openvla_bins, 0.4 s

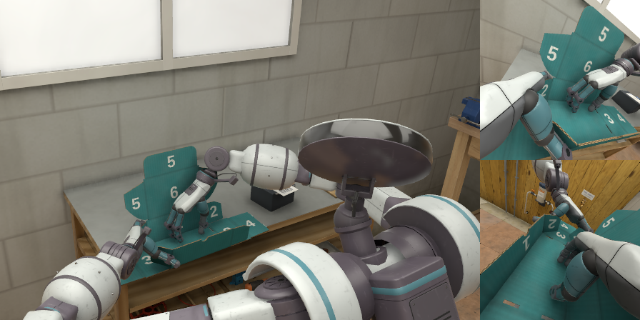R -159 232 1624, -1 93 36, -83 19 -52, 60, tips 21 18 153, 30 98 155, 6 98 154. L -231 259 1536, 63 31 71, 58 41 -70, 119, tips 20 45 129, 30 -160 130, 6 -148 143. Base. Camera 1784, 5 -89 -45

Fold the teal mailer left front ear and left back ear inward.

128 128 128 124 128 124 96 128 128 128 128 128 128 128 128 129 127 128 127 127 129 128 255 127 124 131 128 130 130 128 127 127 128 128 128
